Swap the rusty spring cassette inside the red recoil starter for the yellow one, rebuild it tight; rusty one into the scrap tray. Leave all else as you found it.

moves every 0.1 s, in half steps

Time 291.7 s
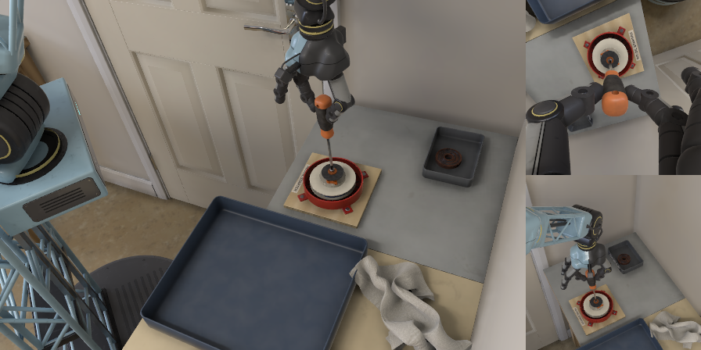C547 R507668449500600500441500581025t500476675i530595676m500524677r470595676e415531431

R505506507500586500500
R505506507500588500500
R505506505500590500500
R506506503500590500500
R506506503500590500500
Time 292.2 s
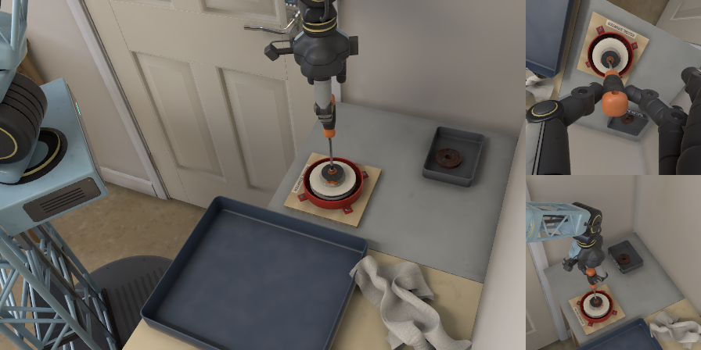C547 R509668451500600500518500598025t500476675i530595676m500524677r470595676e415531438

R508506501500590500500
R508506501500590500500
R508506500500592500500
R507506497500594500500
R507506495500594500500
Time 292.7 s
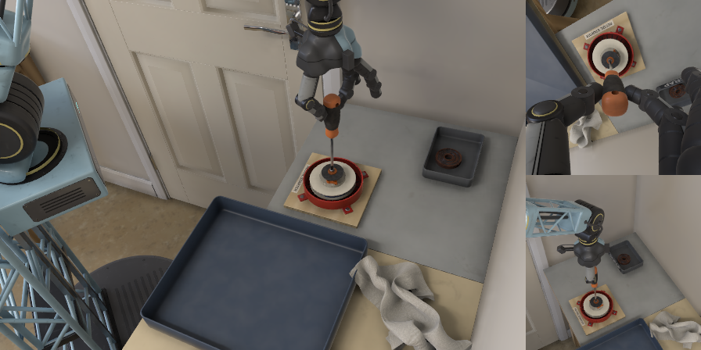C547 R511668450500600500585500552025t500476675i530595676m500524677r470595676e417532445

R507506495500594500500
R505506495500594500500
R503506494500596500500e504506535
R501506492500596498500
R501506492500594500500
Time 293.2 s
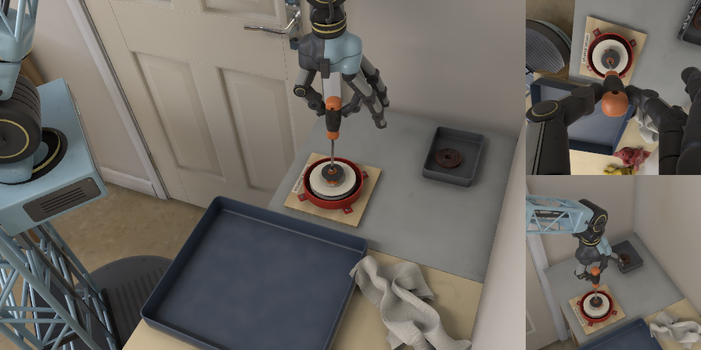C547 R512668449500600500595500468025t500476675i530595676m500524677r470595676e417533453

R500506492500594500500
R500506492498594500500
R497506493498594500500
R495506493500594500500
R496506491500594500500
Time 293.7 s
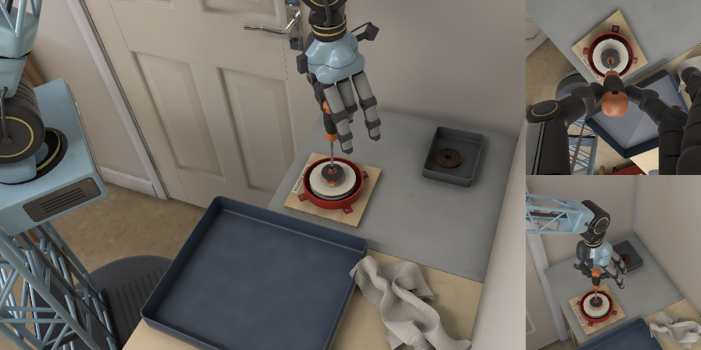C547 R512668447500600500538500407025t500476675i530595676m500524677r470595676e417535460

R493506493500594500500
R493506497500596500500
R490506498498598500500
R490506498498594500500
R492506500500580500500
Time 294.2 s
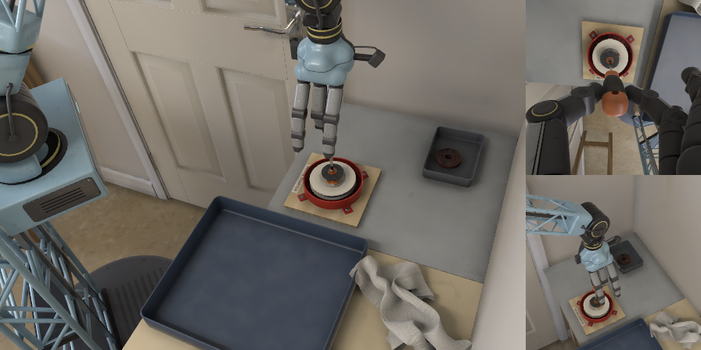C547 R510668446500600500454500411025t500476675i530595676m500524677r470595676e416536469

R494506501500560500500
R496504499500534500500
hold
R500506500
hold
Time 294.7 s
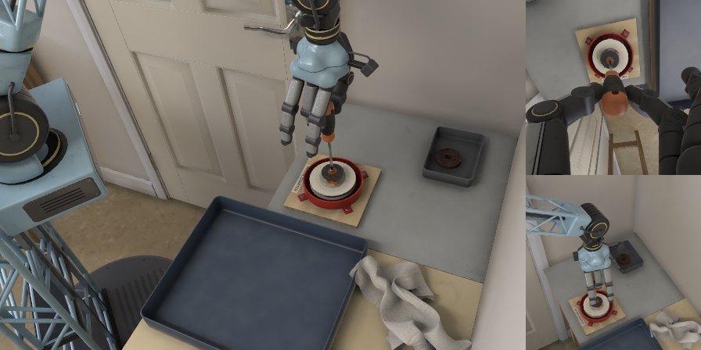C547 R510668446500600501437501423025t500476675i530595676m500524677r470595676e415537472

R500504502
R500500500
R500494500500494502500
R502490500500466502500
R506488501500438500500
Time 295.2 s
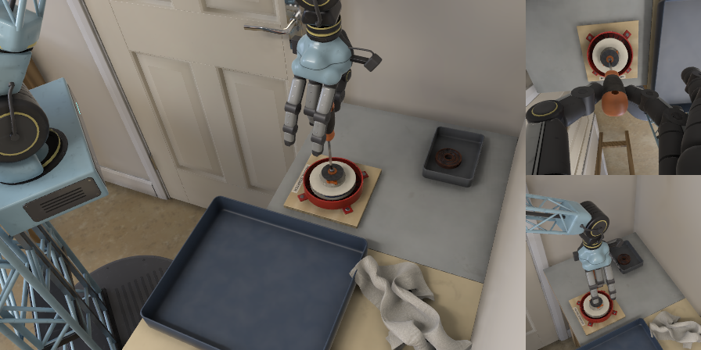C547 R510667446499600500450500413025t500475675i530595676m500524677r470595676e415537471

R508492500500418500500
R508496501500408500500
R507500503502406500500
R505500505502406500500
R505498505500406500500
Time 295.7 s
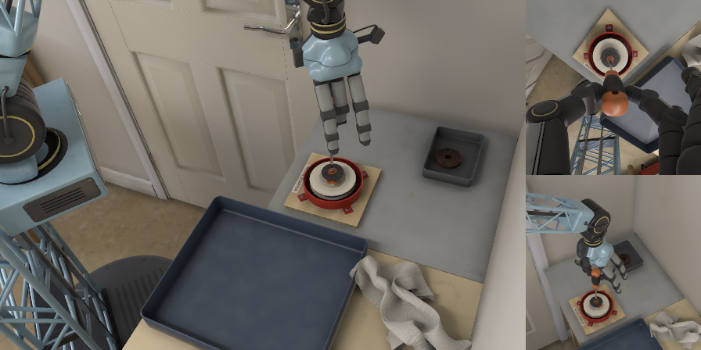C547 R512666447499600500532500405025t500475675i530595676m500524677r470595676e416534462

R505498507500406500500
R502498509500406500500
R503500507502406500500
R500498508502406502500
R499498508500406500500
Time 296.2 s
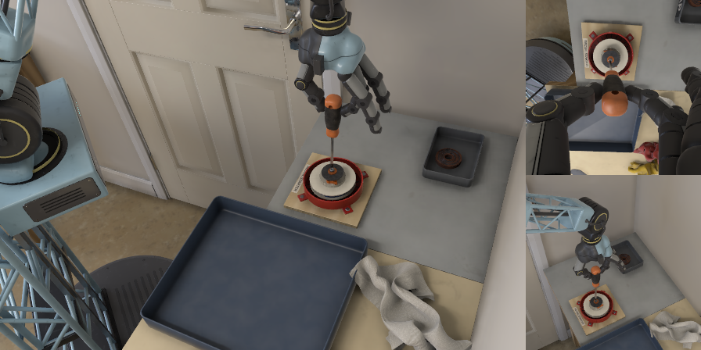C547 R513666449499600500593501464025t500475675i530595676m500524677r470595676e416533454

R497498507500404500500
R495498507500404500500
R497500507500406500500
R495500505500408500500
R491498504502410502500
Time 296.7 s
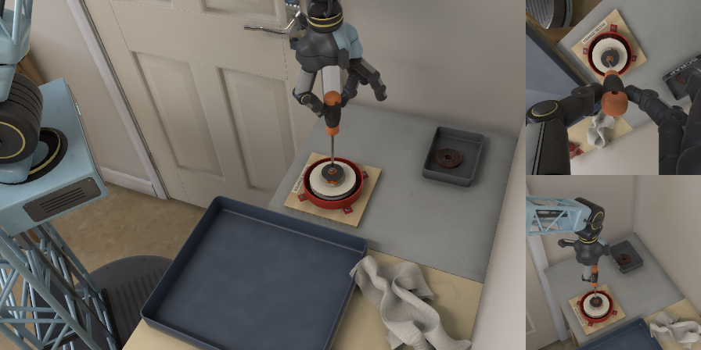C547 R511666450500600500587500549025t500475675i530595676m500524677r470595676e415532447

R491498502502410502500
R492500500500410500500
R492500500500410500500
R490498498500408500500
R492498499500408500500
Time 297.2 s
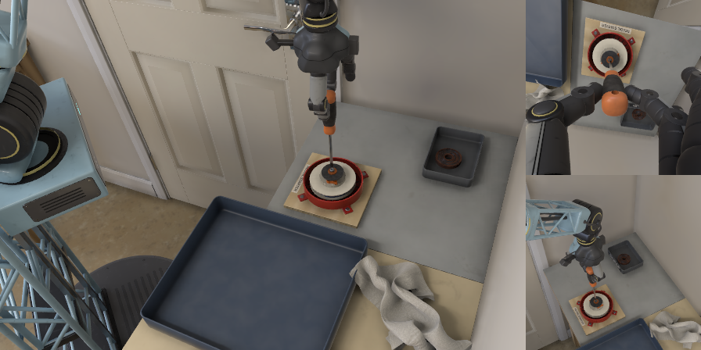C547 R509665450500600500521500598025t500475675i530595676m500524677r470595676e414531440

R493500497500410500500
R493500495500412502500
R495500493500412502500
R495498493500412500500
R495498493502414500500
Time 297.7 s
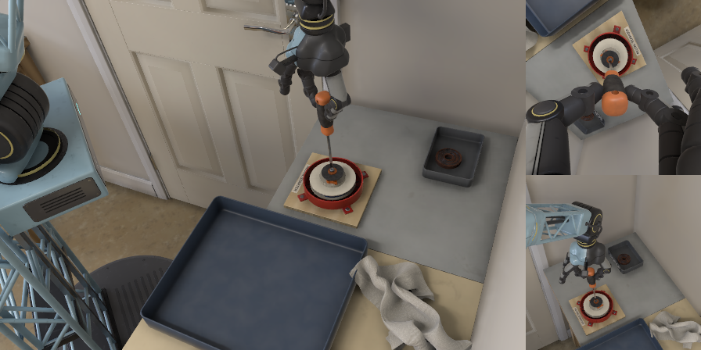C547 R507665449500600500442500582025t500475675i530595676m500524677r470595676e414530434

R497498493500418500500e499500482
R499500494500428500500
R498500498500446500500
R499500496500472500500
hold
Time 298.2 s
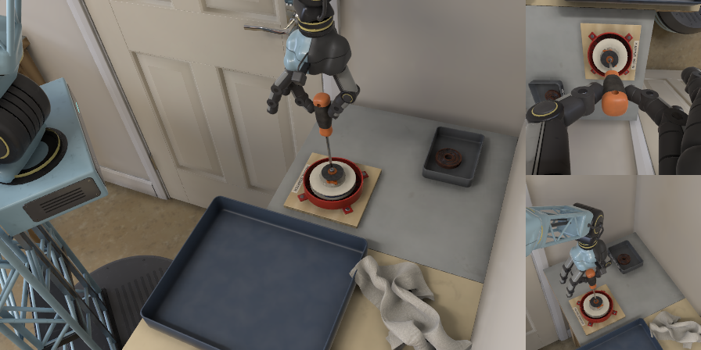C547 R507665448500600500411500545025t500475675i530595676m500524677r470595676e413530430

hold
hold
R502500500500500500500
R502502500
R502508500
R500510498
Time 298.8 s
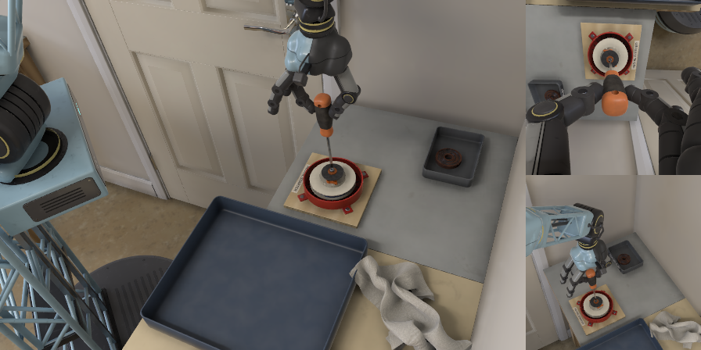C547 R507666448500600500411500545025t500475675i530595676m500524677r470595676e414531429

R500512500500506500500
R500510500500514500500
R499506504500532500500
R501508506500552500500
R501506506500568500500
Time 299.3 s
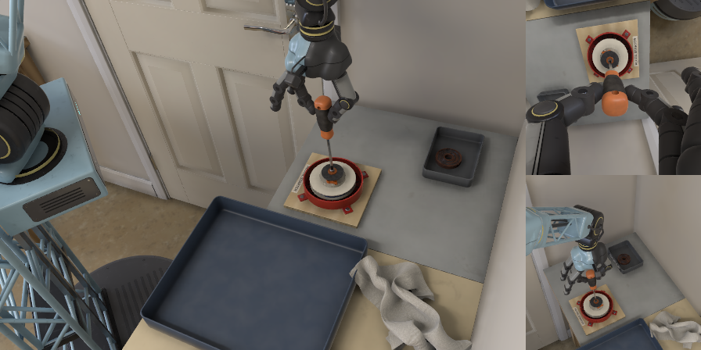C547 R507668448500600500424500565025t500476675i530595676m500524677r470595676e415531431

R501506506500578500500
R503506507500584500500
R505506507500588500500
R505506507500590500500
R505506505500590500500
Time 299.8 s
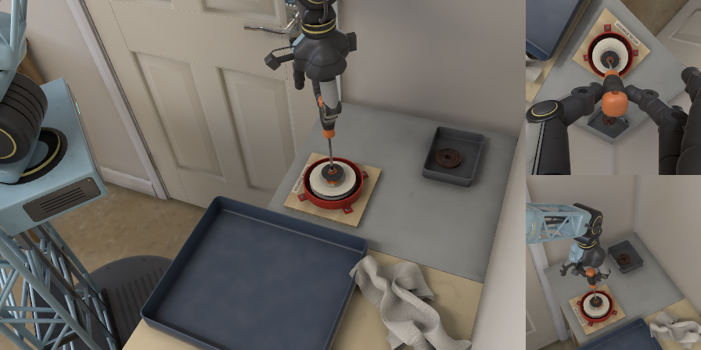C547 R508668450500600500490500600025t500476675i530595676m500524677r470595676e415531438

R505506505500590500500
R506506503500590500500
R506506501500590500500
R506506499500592500500
R508506500500594500500
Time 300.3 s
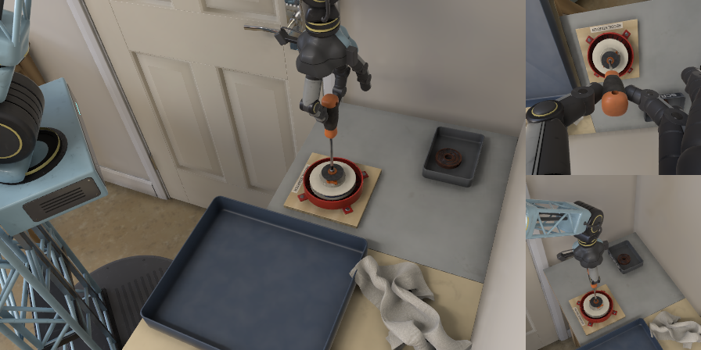C547 R510668450500600500567500574025t500476675i530595676m500524677r470595676e416532445

R508506500500594500500
R507506497500594500500
R505506495500594500500
R503506493500594500500
R503506493500594500500
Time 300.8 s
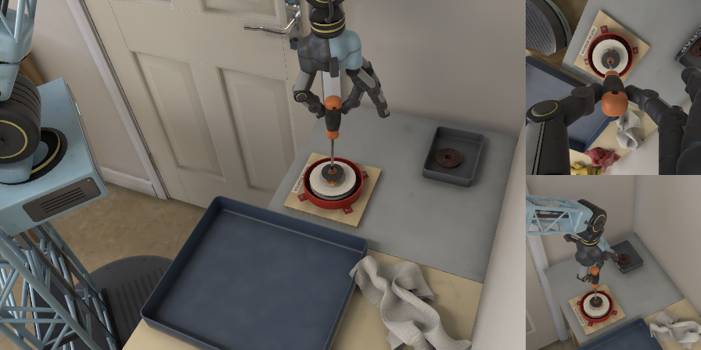C547 R512668449500600500600500497025t500476675i530595676m500524677r470595676e417533452

R501506494500594500500
R499506494500594500500
R500506492498594500500e501508537
R498506491498594500500e501508539
R497506495500594500500e502508535
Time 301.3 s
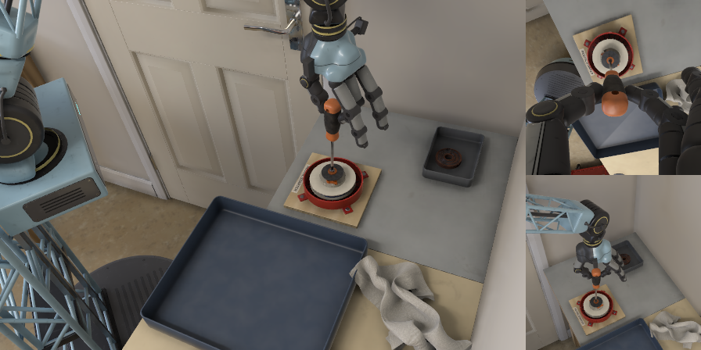C547 R512668447500600500563500422025t500476675i530595676m500524677r470595676e417535460

R495506495500596500500
R495506493500596500500
R493506497500598500500
R491506496498598500500
R490506498498596500500
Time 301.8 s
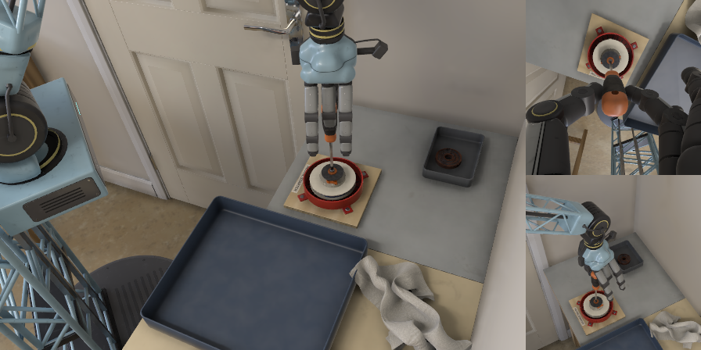C547 R511668446500600500479500402025t500475675i530595676m500524677r470595676e417536468

R492504500500582500500
R494504501500562500500
R498506500500536500500
hold
hold
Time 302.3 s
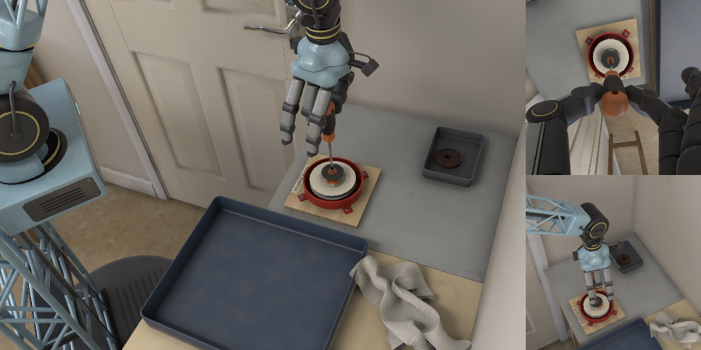C547 R510668446500600500436500423025t500475675i530595676m500524677r470595676e416538474

R500500500
R500494500500492500500
R502490500500466500500
R504488499500438500500
R506492501500418500500
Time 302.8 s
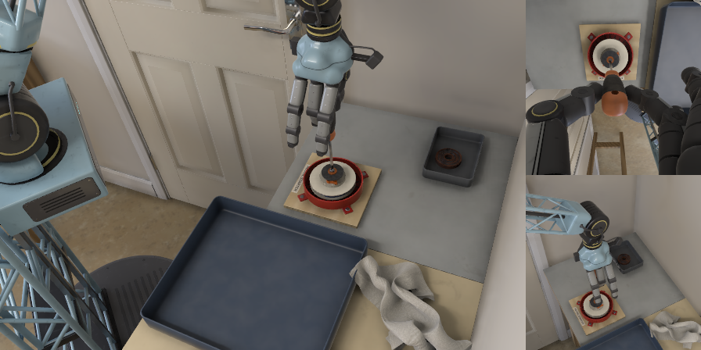C547 R510666446500600500457500410025t500475675i530595676m500524677r470595676e415536471

R507496503500410502500
R507498505500406502500
R507500505502406500500
R505500505502406500500
R503498507502406500500
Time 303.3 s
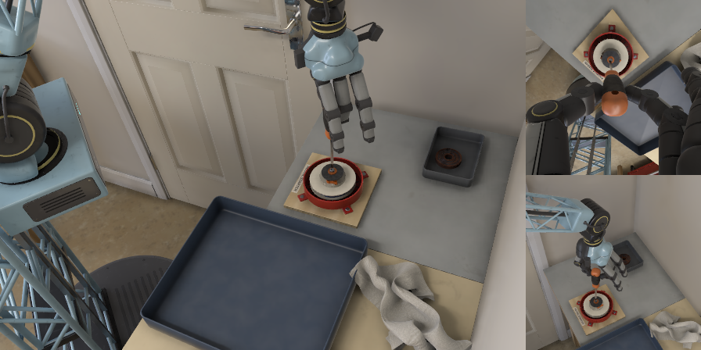C547 R512666447499600500540500408025t500475675i530595676m500524677r470595676e416534462

R502498509500404500500
R500498508500404500500
R499498508500406500500
R499498506502406500500
R497498506502408500500
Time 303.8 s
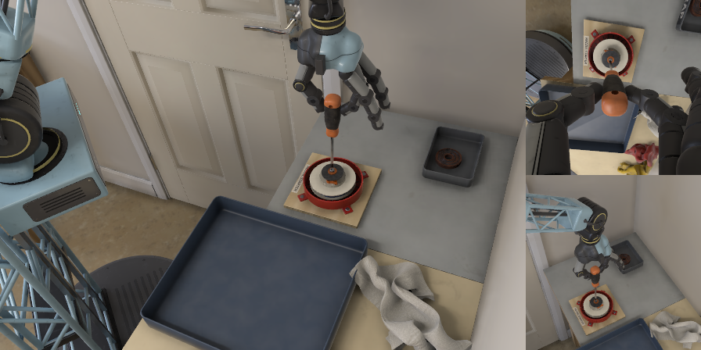C547 R512666449500600500596500473025t500475675i530595676m500524677r470595676e416533454

R497500506500408500500
R495500507500410500500
R493500505500410500500
R493498503500410502500
R491498502500408502500
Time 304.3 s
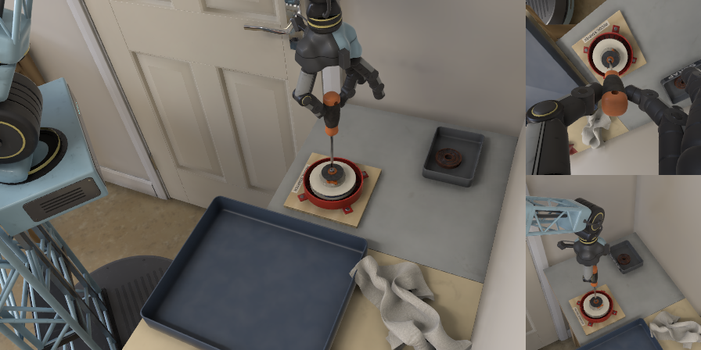C547 R511666450500600500584500554025t500475675i530595676m500524677r470595676e415531447

R491500502500408500500
R492500499502410500500
R492498499502410500500
R494498497500410500500e495498483
R493498497500410500500
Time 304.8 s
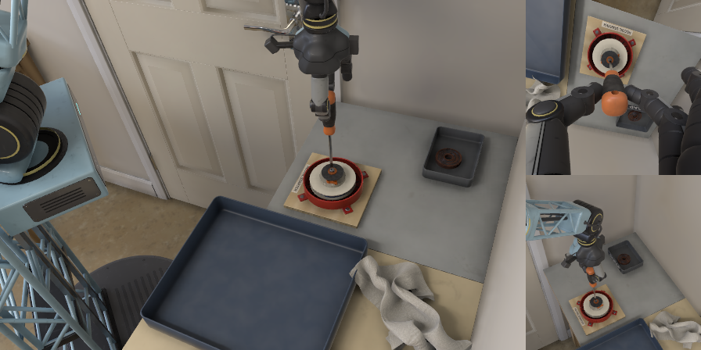C547 R509666450500600500515500599025t500475675i530595676m500524677r470595676e414530441

R493500495500410500500
R495500493500412500500
R497500493500412500500
R497498495500412500500
R497498493500416500500
